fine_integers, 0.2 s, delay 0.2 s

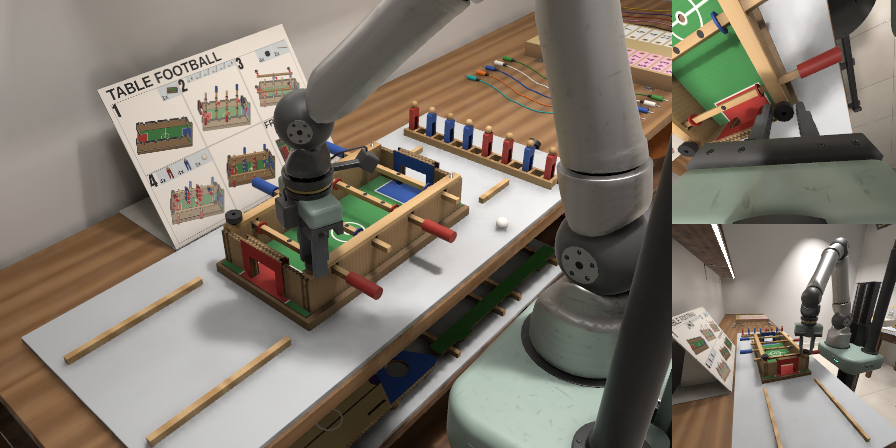R 383 168 113, 0 0 -100, -93 36 0, 34. Base. Camera -188 711 715, 57 -59 -57, -74 -67 -4
38279,16802,11250,-17768,25848,34,3373,0,0,0

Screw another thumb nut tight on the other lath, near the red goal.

38256,16788,11239,-27522,15116,-79,3373,1,-15,0
